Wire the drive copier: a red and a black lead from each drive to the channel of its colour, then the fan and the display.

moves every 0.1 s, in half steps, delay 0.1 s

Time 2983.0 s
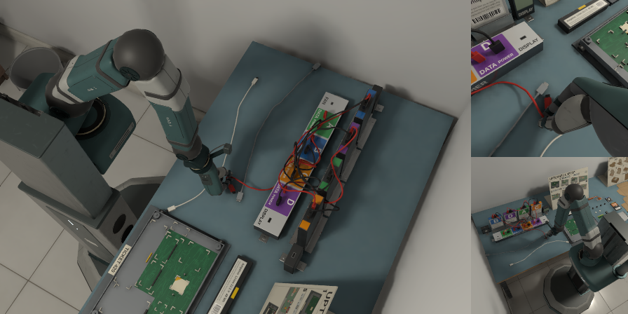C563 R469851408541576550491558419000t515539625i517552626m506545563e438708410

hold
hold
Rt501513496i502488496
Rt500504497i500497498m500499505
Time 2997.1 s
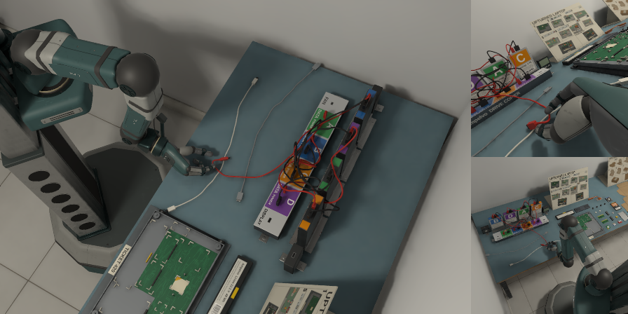C563 R456850422588542523523504403012t515527624i515566626m506544575e427746427

R540518513502494498500t500502500
R527518509502496500500
R511512504
R504504501
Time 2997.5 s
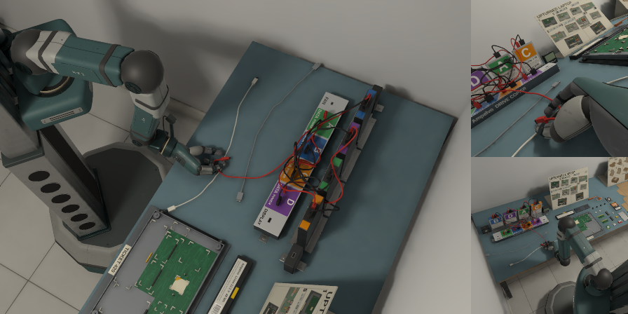C563 R463854424587541527527505404009t515529624i515564626m506544575e428748429

hold
Rt500504500i500494500
hold
Rt500504500i500493500
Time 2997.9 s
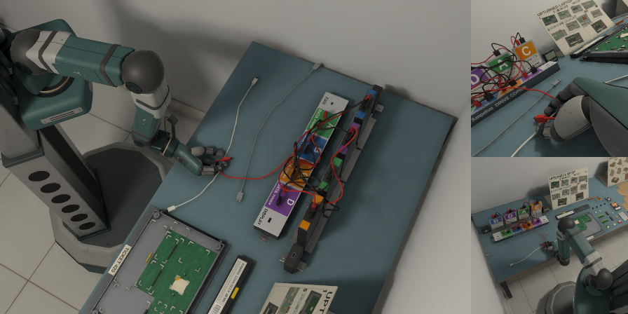C563 R463854424587541527527505404006t515531624i515562626m506544575e428748429

Rt500504500i501493500
Rt500504500i501493500
Rt500504500i501493499
Rt500502499i501495498
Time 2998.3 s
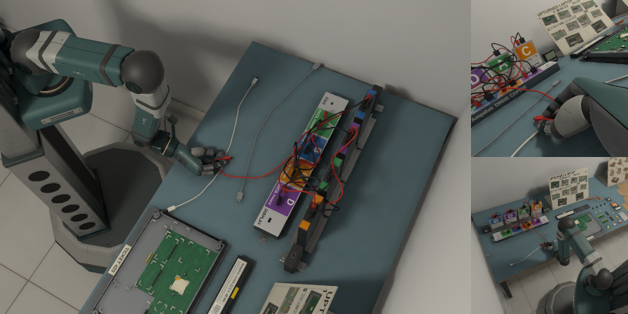C563 R463854424587541527527505404000t515535625i516555627m506544575e428748429

Rt500506498i501492497m500500498
Rt501511496i502488495m500500497
Rt501513496
Ri502488495m500500497
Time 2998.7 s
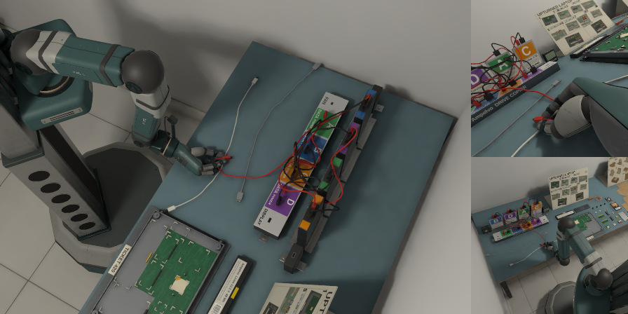C563 R463854424587541527527505404000t515535624i516553626m506544572e428748429

Rm500500497
Ri502488496m500500497
Rt502512496m500500497
hold
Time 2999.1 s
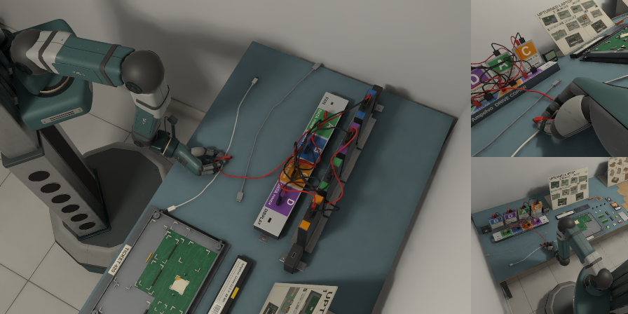C563 R463854424587541527527505404000t515535624i516553626m506544569e428748429

Rm500500497
hold
Ri502487495m500500497
hold
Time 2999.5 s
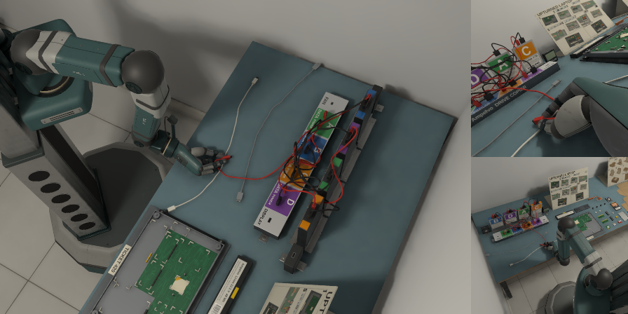C563 R463854424587541527527505404000t515536624i516554626m506544566e428748429

Rm500501497
hold
hold
R500482500
R499464496
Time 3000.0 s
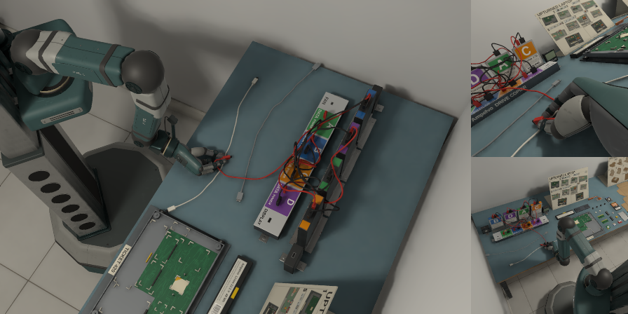C563 R463853424587541527527505404000t515536624i516553626m506545563e428747429

R496452487497502504500
R493450479492502509500
R498464475489498518500
R504484478485494528500
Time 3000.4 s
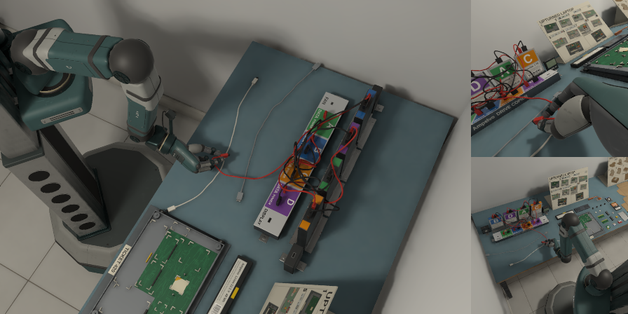C563 R462844420584548524527503404000t515536624i516553626m506545563e423733429

R505496481484490532500
R503500484484488532500
R498500486484488532500
R496498487486486532500
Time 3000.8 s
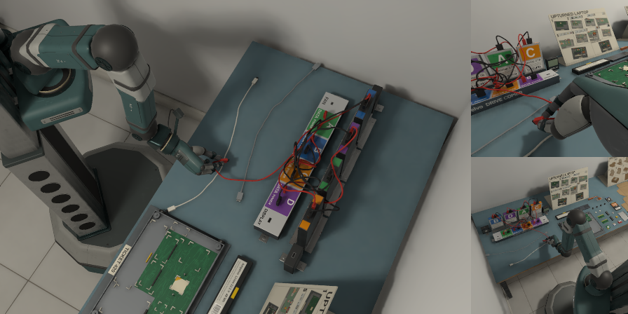C563 R462844417568569524534499406000t515536624i516553626m506545563e417723429

R494496487486486532500
R490494488489484531500
R488492490489482531500
R485490491491482531500
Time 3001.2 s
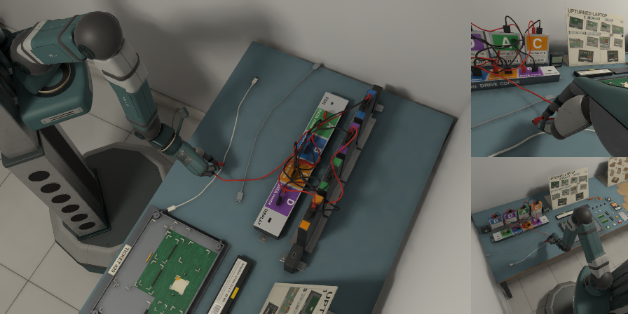C563 R459844415548584524545499411000t515536624i516553626m506545563e411714430

R481486493491480531500
R479484492491480531500
R475482494493480529500
R472478495495478530500
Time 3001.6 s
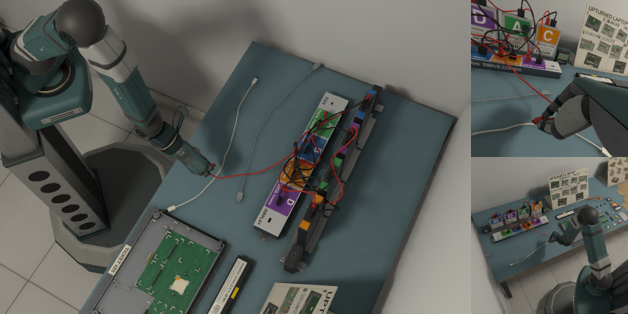C563 R454841413525594524557505418000t515536624i516553626m506545563e404705433

R470476499495476530500
R468472499497476530500
R465470500497476528500
R467470501498478524500
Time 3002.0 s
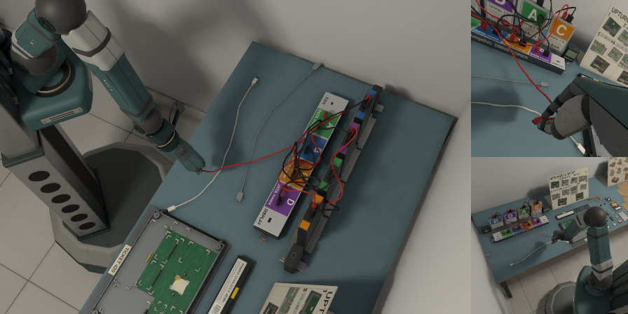C563 R446835413500597523569517429000t515536624i516553626m506545563e396698436

R477480502499486516500
hold
hold
hold
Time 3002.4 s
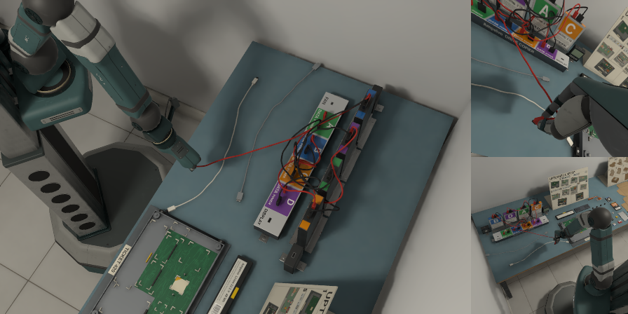C563 R443833413492597522572521434000t515536624i516553626m506545563e393696437

hold
B503500500
B513500500
B527500502
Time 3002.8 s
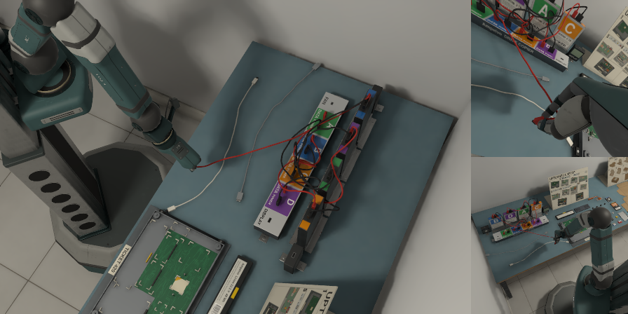C563 R444833412493597523571521432000t515536624i516553626m506545563e394696437

R504502501500500502500 B541501509
B551502514
B558502512
B562502509
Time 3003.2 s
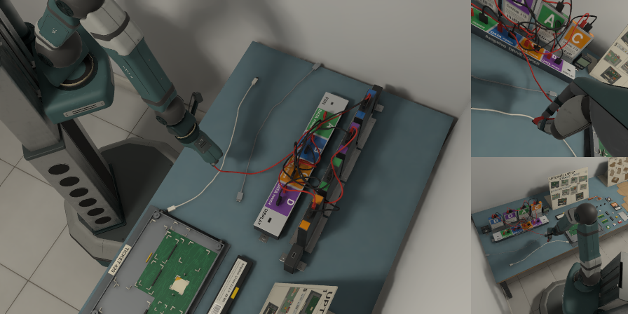C563 R464833419492597523571522433000t515536624i516553626m506545563e414696443

B561502508
B557502507
B549502505
B539502503
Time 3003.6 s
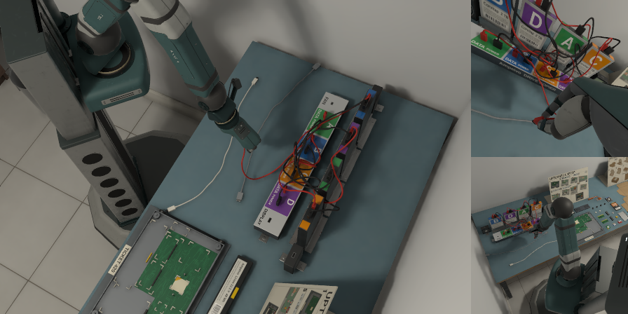C563 R487833428491597522572522434000t515536624i516553626m506545563e437696452

B526502502
B512502500
hold
hold
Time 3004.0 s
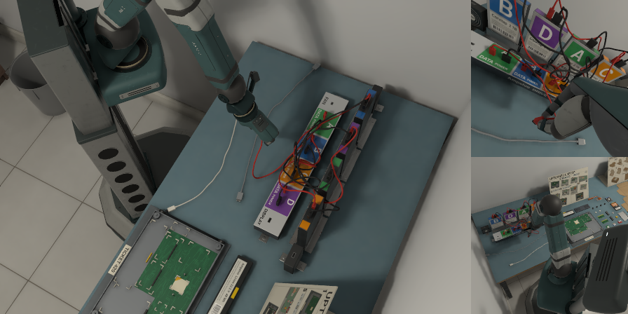C563 R494833431491597522572522434000t515536624i516553626m506545563e444696454

hold
hold
hold
hold
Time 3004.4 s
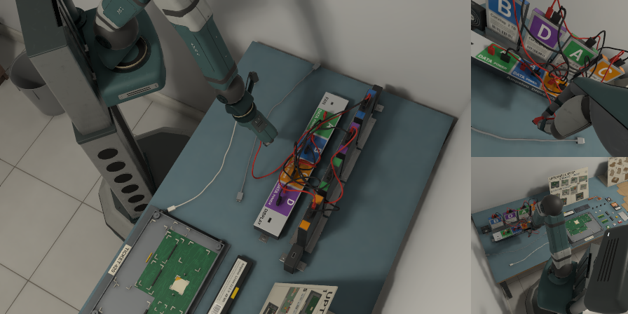C563 R494833431491597522572522434000t515536624i516553626m506545563e443696454

R498500486498500500500 B500500500
R495498469494502497500
R492496452493502495500
R488496441490502496500
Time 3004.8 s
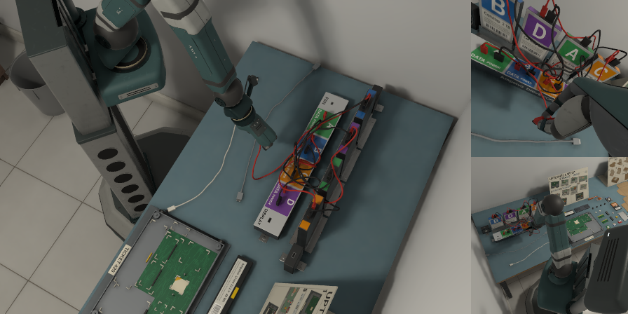C563 R493832425493598519572518433000t515536624i516553626m506545563e443696452

R482496426487504496500
R478494413485504495500
R474494406483504495500
R472494404480500497500
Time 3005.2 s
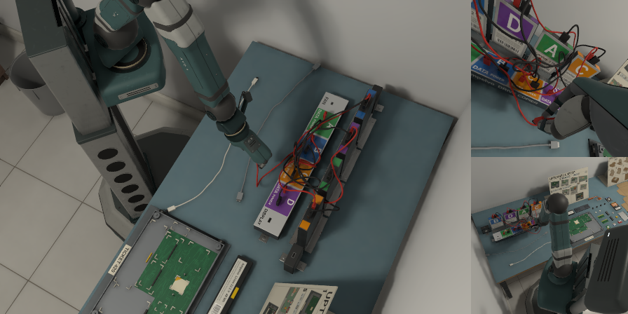C563 R489831407497600509570509429000t515536624i516553626m506545563e440697446

R478496405476494500500
R487498409473488503500
R503498421475482506500
R515500438476478508500
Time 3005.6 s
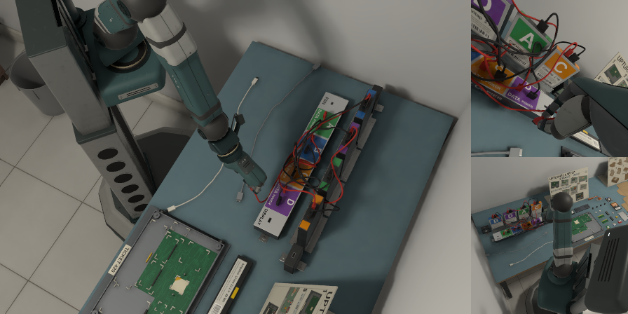C563 R487831388495600491576498435000t515536624i516553626m506545563e439700439

R523504447476476508500
R527508452478476508500
R531516461483480507500
R532524469487484504500
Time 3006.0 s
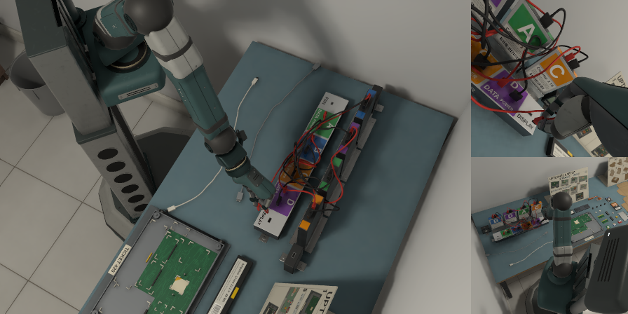C563 R493833377492597475586494449000t515536624i516553626m506545563e442706434

R525528482
R517526493498496500500
R510516500
hold
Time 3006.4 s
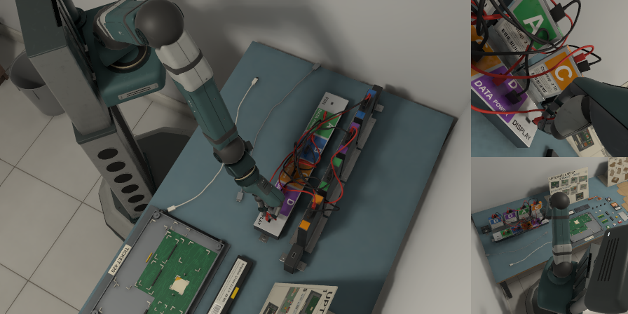C563 R497838374492596472588493453000t515536624i516553626m506545563e446711431

R502500500
hold
hold
R502502498506504499500
R503504496512510500500
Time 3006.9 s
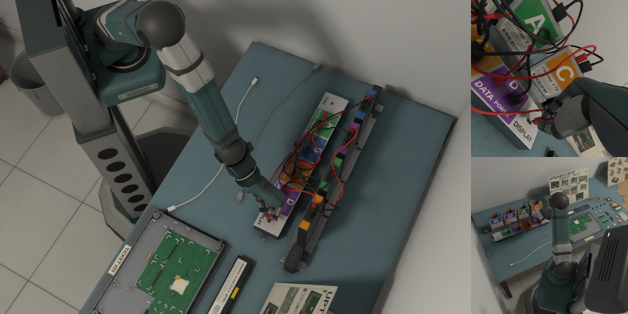C563 R498838374492596473587494451000t515536624i516553626m506545563e446711431

R503508496514512500500
R503508496512510500500
R500506498508506499500
R500502500
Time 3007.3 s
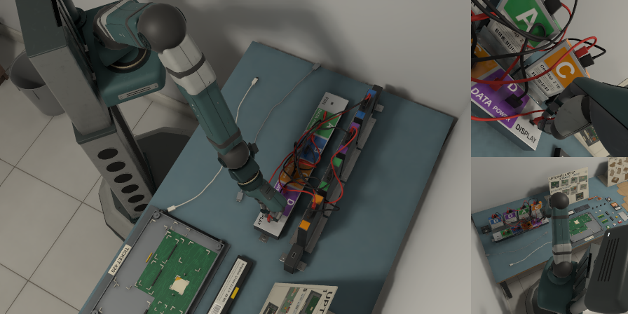C563 R498840374490598482584498445000t515536624i516553626m506545563e446712430

hold
R500500500500500500500
R500500500
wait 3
R500502500
hold
hold
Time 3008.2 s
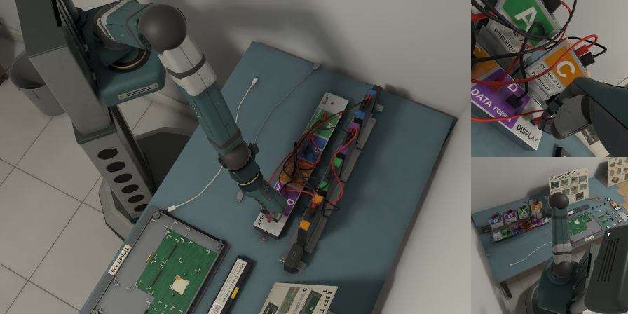C563 R498840374490598482583498445000t515536624i516553626m506545563e447713430

hold
R498502500
hold
R500504500
R500506500
hold
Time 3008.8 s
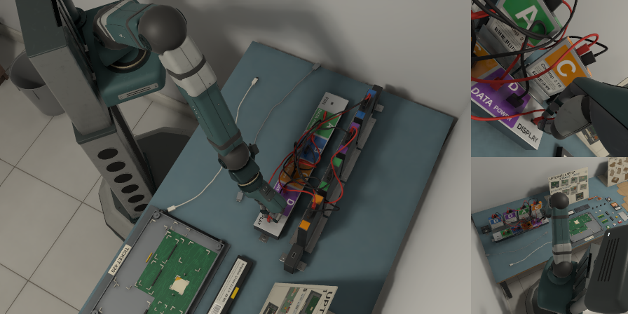C563 R498841374490598482583498445000t515536624i516553626m506545563e447713429

hold
hold
R500504500
R500506500
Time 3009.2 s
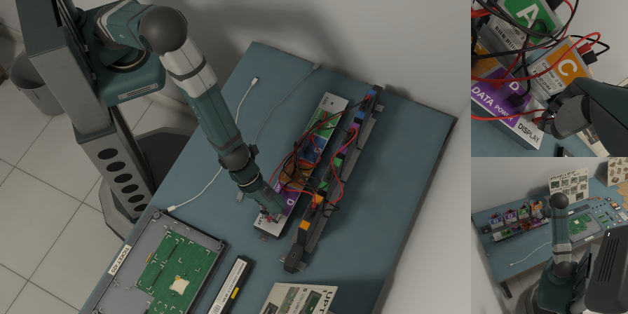C563 R498841374490598482583498445000t515536624i516553626m506545563e447713429

hold
hold
hold
R500504500
R500506500
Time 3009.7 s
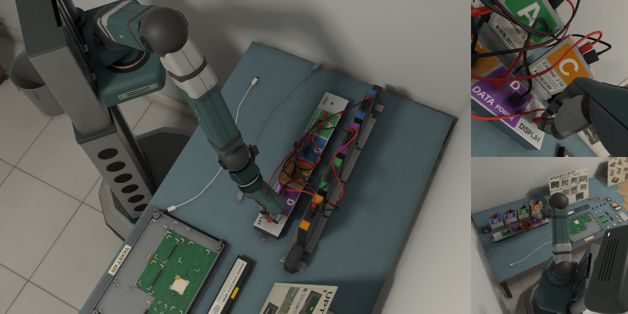C563 R498842374490598482583498445000t515536624i516553626m506545563e447714429

hold
hold
R500502500t500506499i501493498
R500500500t500501500i500501500
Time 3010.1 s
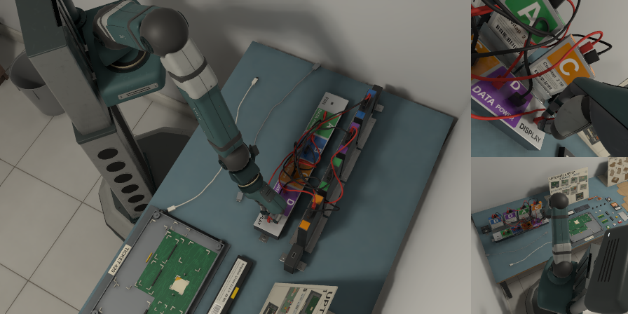C563 R498842374490598482583498445000t515535624i516553626m506545563e447714429

R498500502t500498500i500502500
Rt500496500i499504500
Rt501489500i499513499m500500502
R500498500t501489500i499514499m500497504
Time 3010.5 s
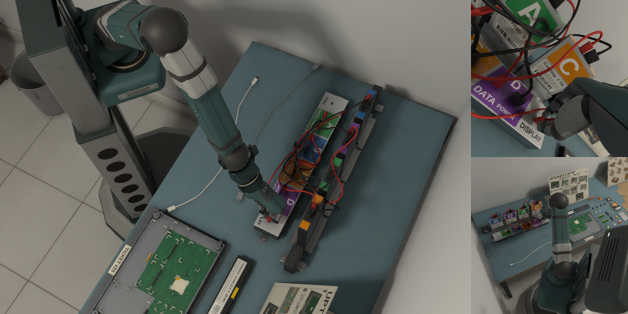C563 R497842374490598482583498445005t515531624i516558626m506545563e447714429

Rt500495500i499509499m500500505
Rt500501500m500498506
Ri500499500m500500507
Rm500500506
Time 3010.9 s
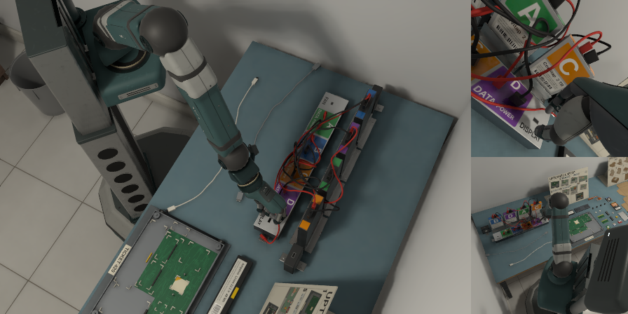C563 R497842374490598482583498445013t515526624i515567625m507543570e447714429

hold
R500496502
R501484504
R505466507
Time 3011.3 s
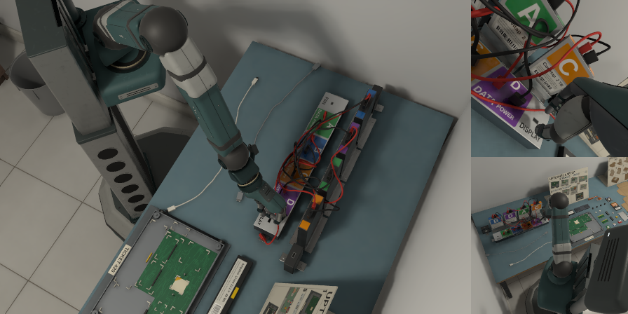C563 R498841375490598482583498445012t515527624i515567625m507543574e447713430

R505446509
R498434512
R475430518
R450434522500502502500
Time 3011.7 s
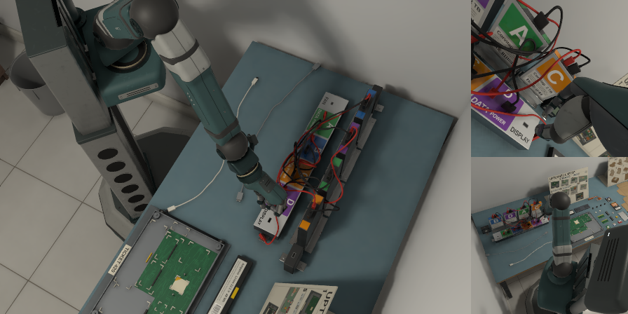C563 R496828377491598482584498445012t515527624i515567625m507543574e441703436

R424454529504508503500
R411476535508514503500
R417492532516520503500
R430500528522526502500
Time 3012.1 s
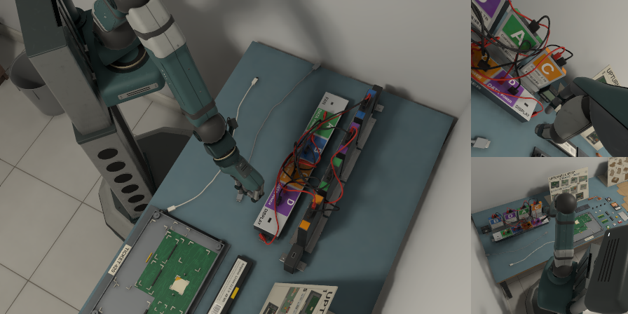C563 R480821384488599489578502438012t515527624i515567625m507543574e431694443

R443504525524528502500
R449504524524530502500
R451502524524530502500
R455500523522528502500
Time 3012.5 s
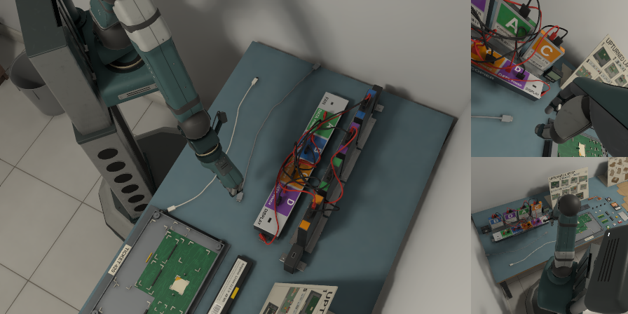C563 R468822391487599509563515424012t515527624i515567625m507543574e426692445

R471500513514518502500
hold
hold
hold
